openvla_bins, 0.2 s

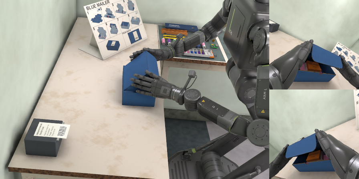R 82 -117 1574, -23 72 -66, -95 -33 -2, 28, tips 53 106 73, 27 143 97, 4 154 102, -18 144 98, -40 121 88. L 86 -46 1466, -27 -32 91, 94 12 32, 28, tips 52 -106 73, 26 -144 97, 4 -153 102, -18 -145 98, -40 -122 86. Base. Camera 1694, 9 -83 -55

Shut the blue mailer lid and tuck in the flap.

132 129 137 151 111 124 81 128 127 129 128 128 128 128 128 128 128 128 128 128 128 128 132 137 126 105 137 140 80 129 128 129 128 128 128 128 128 128 128 128 128 128 128 128 128 128 128
